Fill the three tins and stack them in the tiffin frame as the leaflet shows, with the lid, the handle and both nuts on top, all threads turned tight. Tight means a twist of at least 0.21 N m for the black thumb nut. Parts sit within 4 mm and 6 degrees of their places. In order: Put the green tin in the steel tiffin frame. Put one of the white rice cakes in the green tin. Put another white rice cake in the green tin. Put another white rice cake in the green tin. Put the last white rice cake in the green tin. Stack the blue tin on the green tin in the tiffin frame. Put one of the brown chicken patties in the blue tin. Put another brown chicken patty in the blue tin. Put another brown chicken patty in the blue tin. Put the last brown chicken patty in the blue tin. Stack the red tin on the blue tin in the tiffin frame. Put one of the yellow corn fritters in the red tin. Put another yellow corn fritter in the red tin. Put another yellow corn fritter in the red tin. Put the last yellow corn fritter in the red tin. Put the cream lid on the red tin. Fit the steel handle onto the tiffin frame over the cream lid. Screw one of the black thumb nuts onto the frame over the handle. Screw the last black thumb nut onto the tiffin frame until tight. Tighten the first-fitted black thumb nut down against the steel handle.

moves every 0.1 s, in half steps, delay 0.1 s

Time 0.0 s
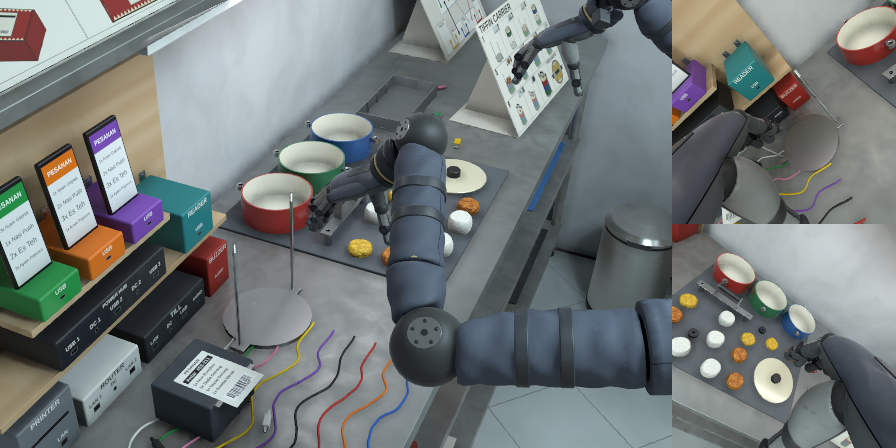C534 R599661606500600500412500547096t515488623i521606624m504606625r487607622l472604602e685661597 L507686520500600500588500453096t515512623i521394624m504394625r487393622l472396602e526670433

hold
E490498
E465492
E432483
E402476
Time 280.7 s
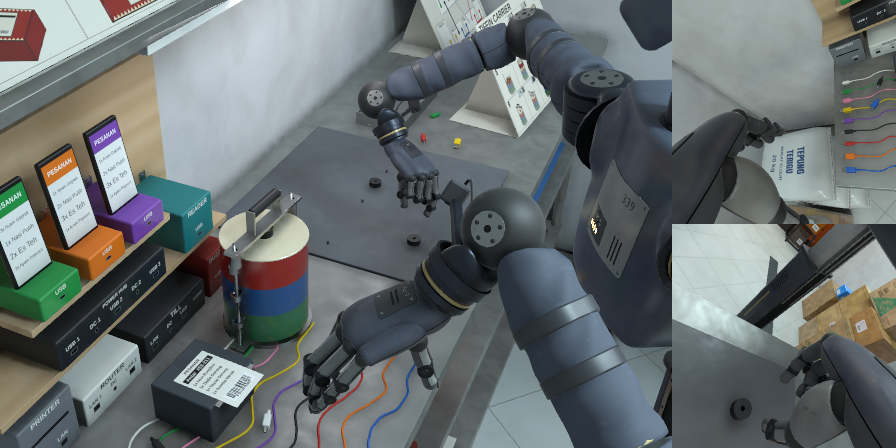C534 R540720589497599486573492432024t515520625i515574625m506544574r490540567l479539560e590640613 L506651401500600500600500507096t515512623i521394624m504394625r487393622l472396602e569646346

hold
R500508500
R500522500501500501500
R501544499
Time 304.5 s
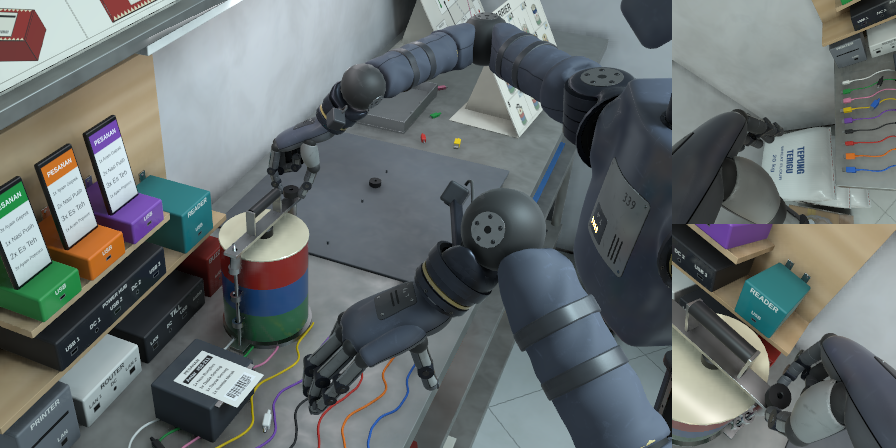C534 R480688553494599487410500544011t516529624i516566625m507545563r490543556l478541551e564641606 L506651400500600500600500507096t515512623i521394624m504394625r487393622l472396602e570645345

R501500501494590489500
R503500503497562492500
Rt500508498i501494498
R503500503501492499500t500501500i500501500
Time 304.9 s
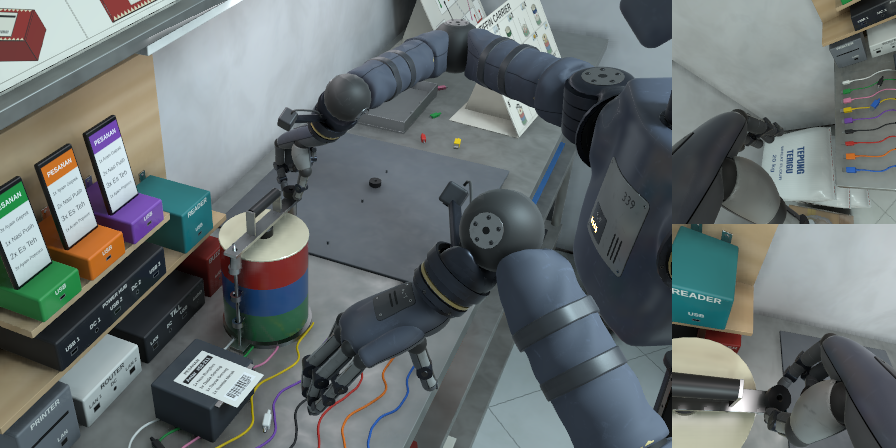C534 R480688553493599488440505580012t516527625i516564624m507545563r490543556l478541551e553641600 L506652400500600500600500507096t515512623i521394624m504394625r487393622l472396602e570645345

R503500503503454503500t500499500i500502500
R503502503503420508500t500498500i500503501
R501500501506402511500t500497499i500504500
R501498499506396514500t500497500
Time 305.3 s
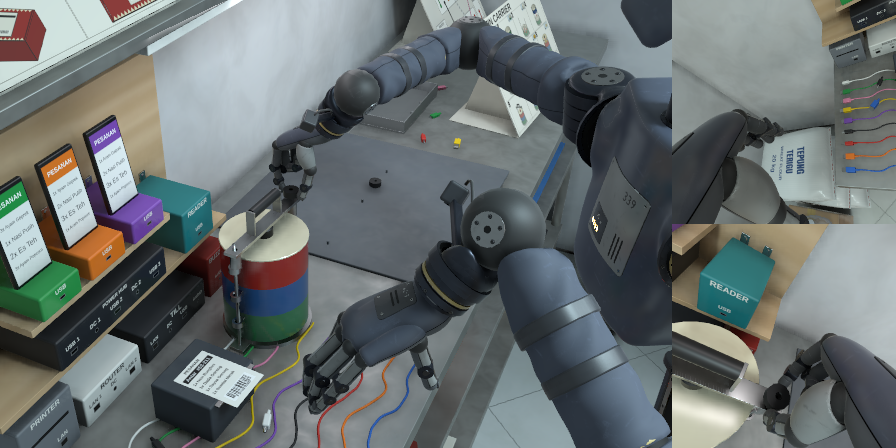C534 R481689554495599488409500541016t516525624i516568625m507545563r490543556l478541551e564641606 L506651401500600500600500507096t515512623i521394624m504394625r487393622l472396602e570645345

R501498499506400514500t500496500i500502500m500499505r500499502l501498502
R500498500504412513500t499497500l501498503
R499498499503420511500m500499505
R497498500503424511500r500500502
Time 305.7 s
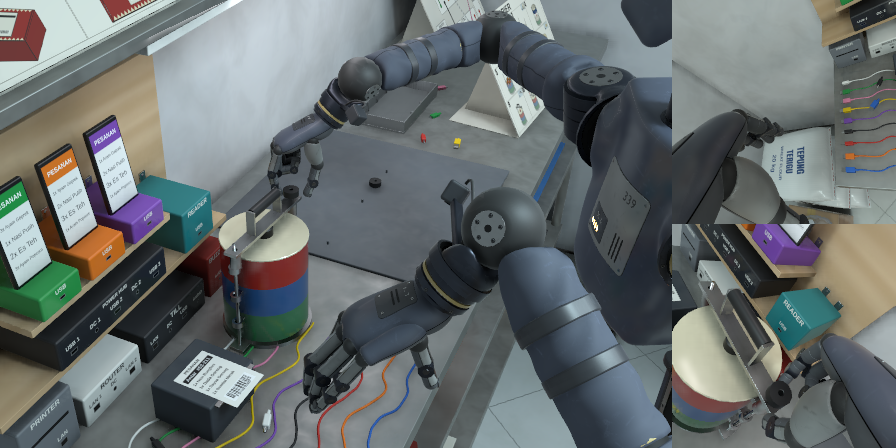C534 R481689553495599489403493475021t516521624i515570625m507544568r490542558l479540553e573640610 L506651401500600500600500507096t515512623i521394624m504394625r487393622l472396602e570645345

R499496501503426511500l500500501
R499496501503428511500r500500502l500500501
R500498500504426513500l500500501e473502493
R499500499506420511500r500499502l500500501
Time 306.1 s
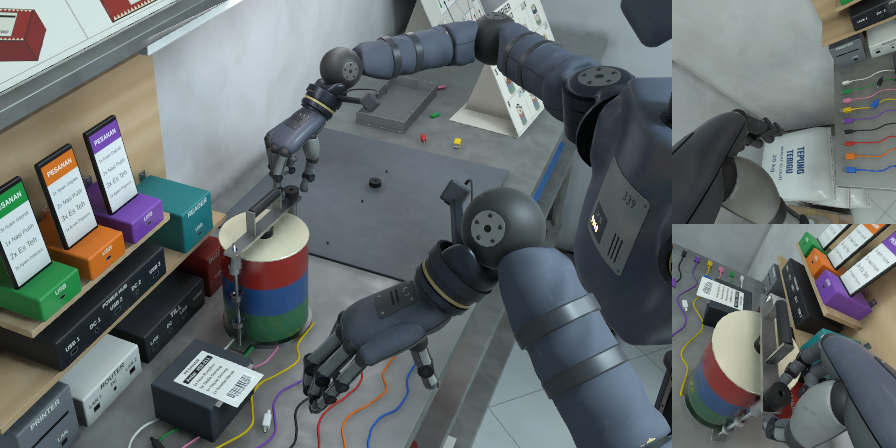C534 R481689553494599489432488428021t516521624i515570625m507544569r490542560l478540555e571641609 L506651401500600500600500507096t515512623i521394624m504394625r487393622l472396602e570646345

R497496500506414511500
R499500499506406511500
R500502500507398513500t500505500i500497500m499500506r500499505l501500504
R501500499507394513500i500501500
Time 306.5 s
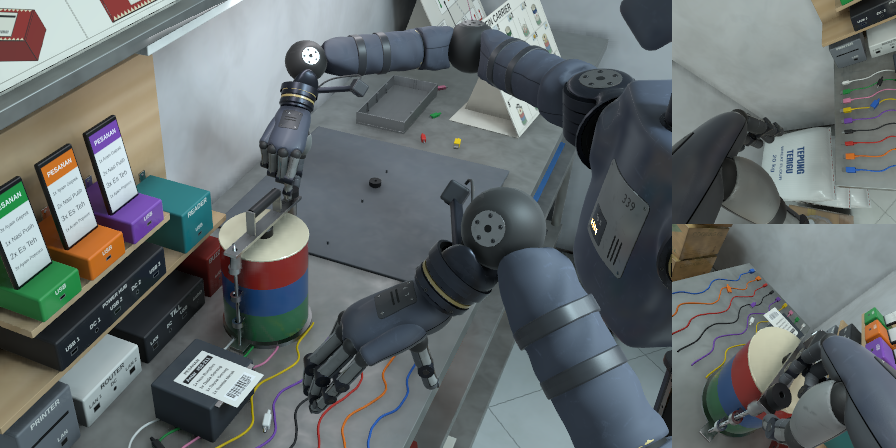C534 R480688553493599488496488401019t515522624i515570625m507543570r490540562l478539556e557644602 L506651401500600500600500507096t515512623i521394624m504394625r487393622l472396602e569646345

R500500497507404510500
R499500499506430509500t499504500m500500501l500500501
R499500499506458506500
R501500501503480503500t499504500i499501500
